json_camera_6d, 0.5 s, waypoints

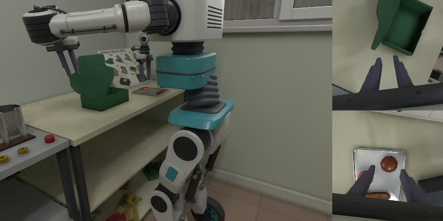R -140 -214 1470, 0 95 33, 50 -28 82, 64. L -433 -176 1011, 7 78 62, 100 -9 1, 30. Base. Camera 1143, -1 -94 -33
{"right": {"position": [-0.140, -0.214, 1.470], "rotation": [-0.867, -0.163, 0.471, 0.498, -0.283, 0.820], "gripper": 0.064}, "left": {"position": [-0.433, -0.176, 1.011], "rotation": [-0.063, -0.615, 0.786, 0.996, -0.091, 0.008], "gripper": 0.030}, "base": [0.000, 0.000, 0.000]}

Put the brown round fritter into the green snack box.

{"right": {"position": [-0.138, -0.205, 1.476], "rotation": [-0.867, -0.155, 0.474, 0.498, -0.289, 0.817], "gripper": 0.064}, "left": {"position": [-0.456, -0.190, 1.025], "rotation": [0.269, -0.687, 0.675, 0.950, 0.076, -0.301], "gripper": 0.030}, "base": [0.000, 0.000, 0.000]}
